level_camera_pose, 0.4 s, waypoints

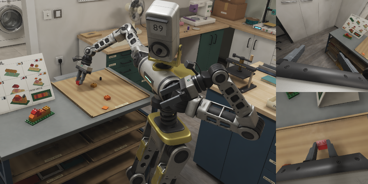R -325 903 1780, -30 91 -29, -70 0 72, 31. L 131 531 955, -85 52 0, 8 13 99, 110. Base. Camera 985, 3 47 88, 100 -7 0
R419726695470591471430500572031 L533633489415552500508513599110 B500500500

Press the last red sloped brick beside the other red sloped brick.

R400723658473591467424500564021
